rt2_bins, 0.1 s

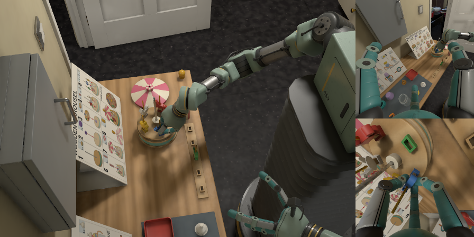R 587 -232 105, 40 -11 -91, -17 97 -19, 9, tips 0 -22 151, 7 3 147, -7 3 146. L 424 251 451, 67 -70 -25, -61 -71 34, 142, tips 0 82 147, 71 -41 147, -71 -41 147. Base. Camera 649 609 1406, -8 -56 -82, -99 17 -2

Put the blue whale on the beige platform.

0 128 128 128 128 128 128 255 128 128 128 128 128 128 128 128 128 128 128 128 128 128 128 0 128 128 128 128 128 128 128 128 128 128 128 128
